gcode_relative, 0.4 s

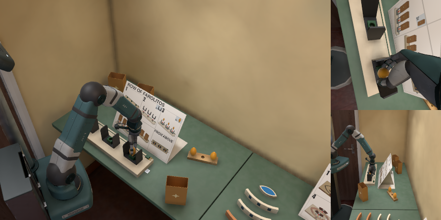R 428 155 93, -31 -52 -80, 41 68 -60, 34, tips 16 23 125, 24 72 125, 6 72 126. Base. Camera 42 -846 1451, 35 61 -70, 88 -48 2

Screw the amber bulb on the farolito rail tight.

G91 G1 X0.8 Y-1.2 Z-0.3 A-0.1 B-0.2 C-40.2 S17.3
M100 (thumb) 2.2 12.3 -3.2
M100 (index) -0.9 -4.4 -0.8
M100 (middle) 0.0 -6.2 -2.2
